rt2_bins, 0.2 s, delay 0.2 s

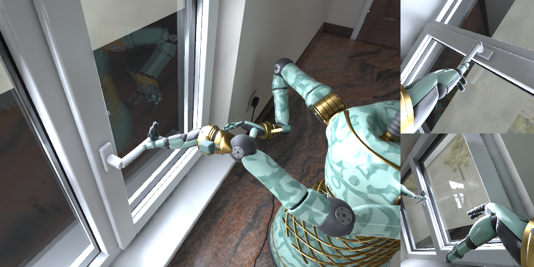R 316 -259 456, 80 57 -19, 60 -70 39, 81, tips 13 -10 103, 18 89 104, 3 90 105. L 583 -139 691, 57 -67 47, -48 20 86, 0, tips 54 -80 67, 19 -67 88, 4 -64 93. Camera 621 327 1065, -22 -71 -67, -97 25 4

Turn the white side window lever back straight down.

0 128 128 128 128 128 128 0 128 128 128 128 128 128 128 128 128 128 126 114 152 112 124 255 128 128 128 128 128 128 128 126 128
